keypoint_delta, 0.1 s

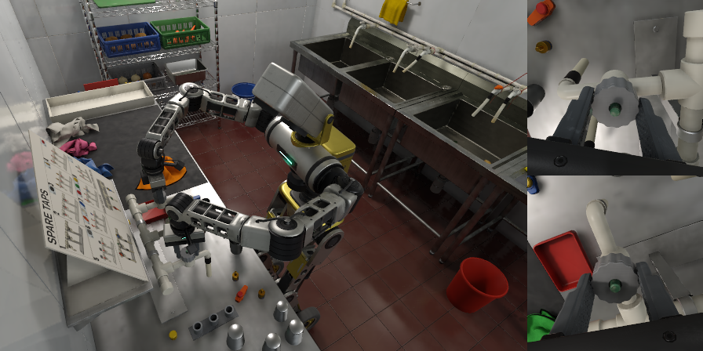R -311 868 803, 0 100 0, 40 0 -92, 43. L -173 868 572, 0 100 0, -98 0 -20, 43. Base. Camera 1095, 5 68 73, 100 -7 0

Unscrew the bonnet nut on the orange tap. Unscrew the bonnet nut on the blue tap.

R499500499483501474518501526 L501500501522500477478500522 B500500500
